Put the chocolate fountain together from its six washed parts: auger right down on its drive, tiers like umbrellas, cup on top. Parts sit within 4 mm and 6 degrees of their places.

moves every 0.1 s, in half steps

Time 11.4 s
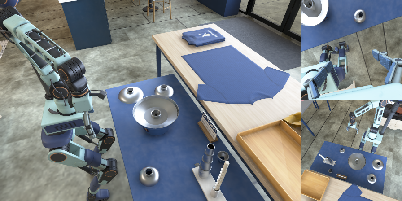C543 R429658392500600499525499403138e361566444

hold
B500498500
B499491500
B499483500
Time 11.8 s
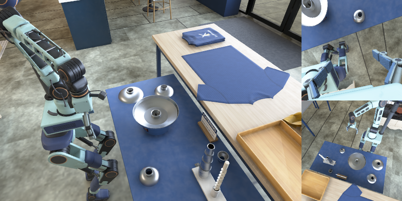C543 R430658389500600499525499403138e362566442

B499476500
B499472500
B498470500
B498472500
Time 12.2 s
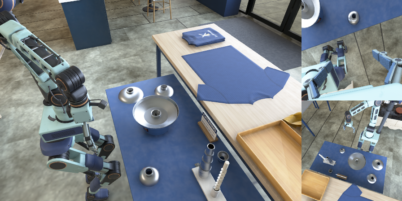C543 R432658377500600499525499403138e364566431

B498476500
B499482500
B500490500
hold
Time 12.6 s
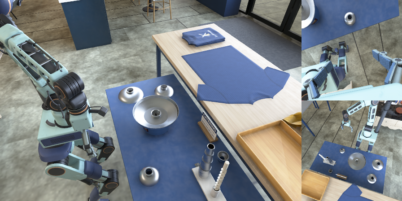C543 R434658370500600499525499403138e366566423

hold
hold
hold
hold
R506500500
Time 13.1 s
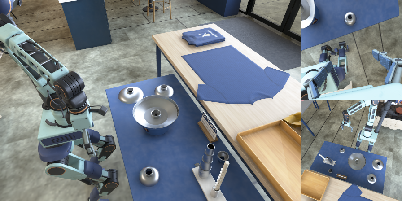C543 R434658371500600499525499403138e366566423

R516502497
R538506492
R558510489500502498500
R581514486502504492500
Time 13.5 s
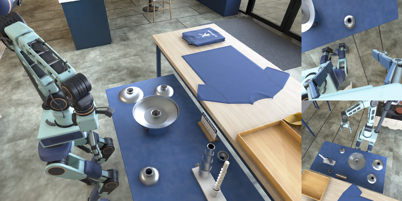C543 R441659370501600500525499403138e377564425

R595514484501506488500
R603514483503508484500
R605516483503510480460
R607516485503512476460
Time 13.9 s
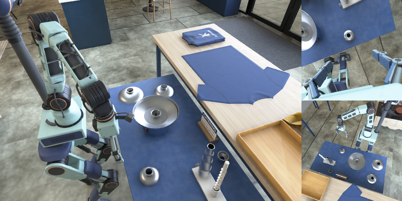C543 R463663366511599502519500402136e403567431

R606514489503512476460
R606512493503512476460
R608510497501512476462
R606508505501512474500
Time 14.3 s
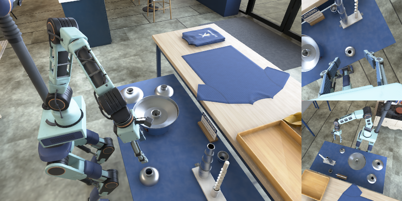C543 R487666365528596502510500401083e417571430

R605508515501512474500
R605506523501512474500e528514509
R603506527501512476500
R603510527499510478500
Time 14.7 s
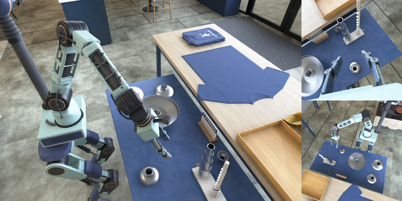C543 R510668369544590500501500400074e424575431

R603512523499510480500
R597512515499508484500
R589512510499506488500
R572510509500504492500
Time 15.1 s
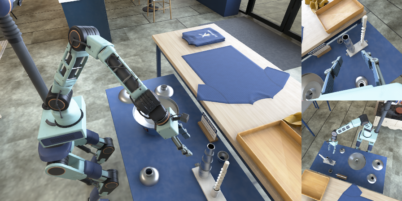C543 R531671373554584497495499400074e434581432

R554508507500500494500
R532502503500500496500
R516500501
R508500502
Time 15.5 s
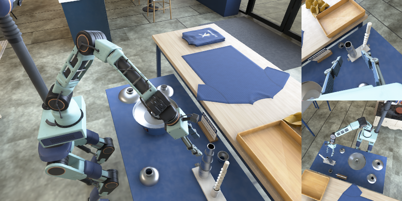C543 R539672374555583496495499400074e439585431

hold
hold
hold
hold
R502504500
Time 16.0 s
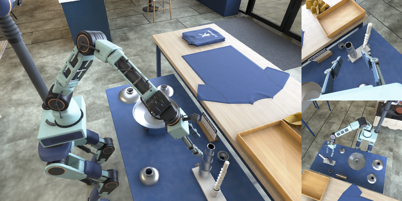C543 R540672374556583496495499400074e439585431

R508512502
R518528501e522518501
R526542501e530526499
R532554503e534532492
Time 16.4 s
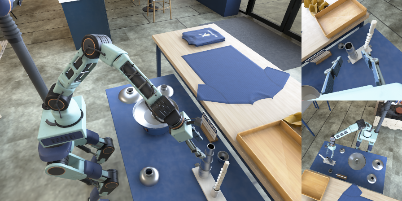C543 R544679374555583497495499400074e443588431

R536554500500500498500e534536490
R536554500
R532548501
R526538499
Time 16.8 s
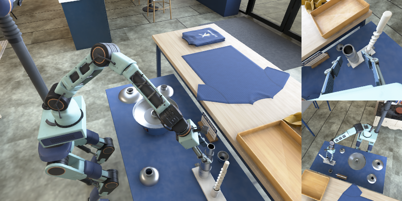C543 R552691374556583497495499400074e450596428

R520530497500500498460
R512518499500500498460
R506510500500500500460
R502502500500500500460
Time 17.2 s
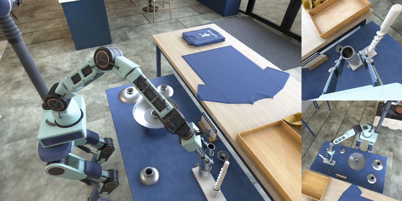C543 R554694374556583497495500400049e453600427

R500500500500500500470
hold
hold
hold
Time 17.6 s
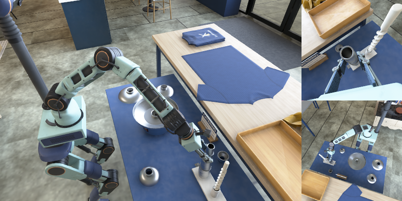C543 R554694374556583497495500400039e453600427

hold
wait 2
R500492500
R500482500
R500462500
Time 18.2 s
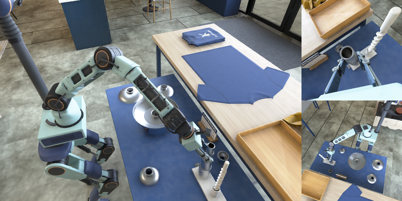C543 R554692374556583497495500400039e453600427

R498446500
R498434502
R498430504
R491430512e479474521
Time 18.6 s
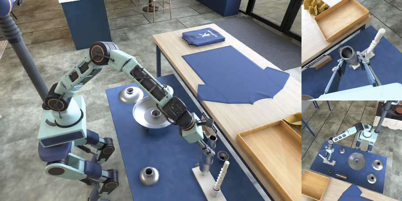C543 R554678375556583497495500400039e449595429

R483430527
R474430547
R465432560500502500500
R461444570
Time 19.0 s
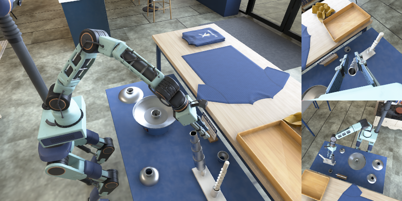C543 R547663385557582496494499400026e440586437

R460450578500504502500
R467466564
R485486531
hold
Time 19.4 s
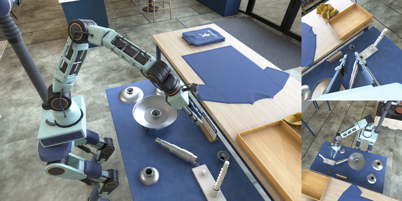C543 R542657396557582495492499400026e430579444

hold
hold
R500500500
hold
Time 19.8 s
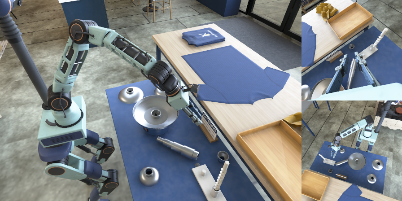C543 R542657396556583495493499400026e430579444

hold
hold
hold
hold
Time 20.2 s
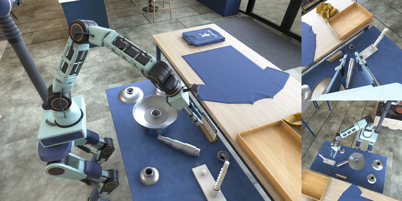C543 R542657396556583495493499400026e430579444

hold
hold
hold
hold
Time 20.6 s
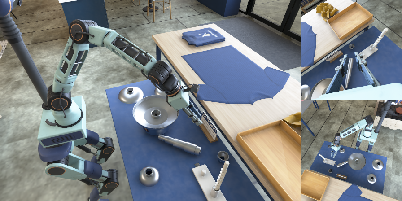C543 R542657396556583495493499400026e430579444

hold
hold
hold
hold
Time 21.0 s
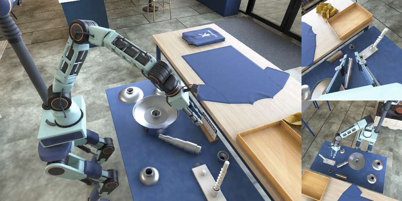C543 R542657396556583495493499400026e430579444

hold
R496504504
R494512508500498500540
R489522517500492502540
R487532521500484506540
